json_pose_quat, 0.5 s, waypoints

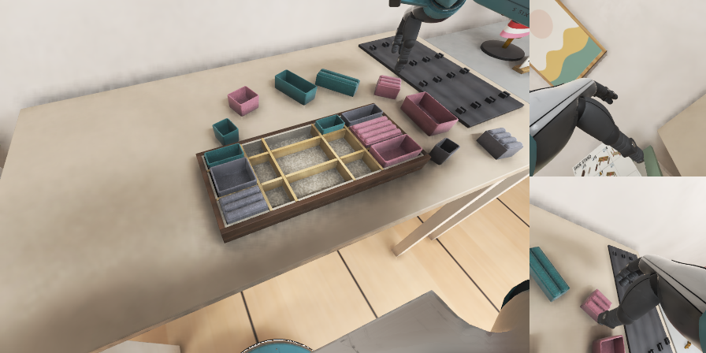R 602 -526 98, 0 -1 -100, 79 -61 1, 68, tips 15 6 125, 21 88 126, 4 88 125. L 460 302 376, 57 0 -82, -82 1 -57, 96, tips 15 12 123, 21 -106 124, 4 -106 125. Base. Head -22 54. Camera 198 -27 392, 55 -22 -81, -37 -93 0
{"right": {"position": [0.602, -0.526, 0.098], "rotation": [0.005, 0.897, 0.442, -0.001], "gripper": 0.068, "thumb": [0.015, 0.006, 0.125], "index": [0.021, 0.088, 0.126], "middle": [0.004, 0.088, 0.125]}, "left": {"position": [0.460, 0.302, 0.376], "rotation": [0.214, -0.672, 0.677, -0.212], "gripper": 0.096, "thumb": [0.015, 0.012, 0.123], "index": [0.021, -0.106, 0.124], "middle": [0.004, -0.106, 0.125]}, "base": [0.000, 0.000, 0.000], "head": [-0.383, 0.941]}

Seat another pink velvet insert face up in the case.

{"right": {"position": [0.600, -0.535, 0.074], "rotation": [0.004, 0.918, 0.396, 0.000], "thumb": [0.015, 0.005, 0.125], "index": [0.021, 0.089, 0.126]}}
